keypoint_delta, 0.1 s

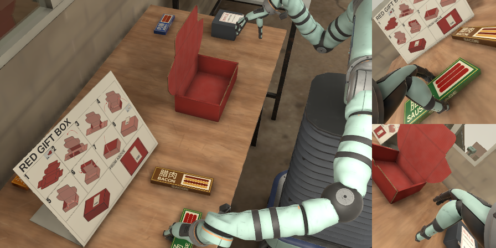R 248 891 1351, -12 99 -10, -99 -11 11, 77, tips 12 -6 105, 17 84 106, 4 84 106. L -3 1017 544, 5 99 16, 96 0 -28, 58, tips 13 -4 105, 17 -75 106, 3 -74 105. Base. Camera 1033, 0 72 70, 100 0 0

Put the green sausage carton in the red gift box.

R500500500505500499496499500t500499500i500500500m500500500 L500500500496500501505500499t499498500i500501500m500497500 B500500500
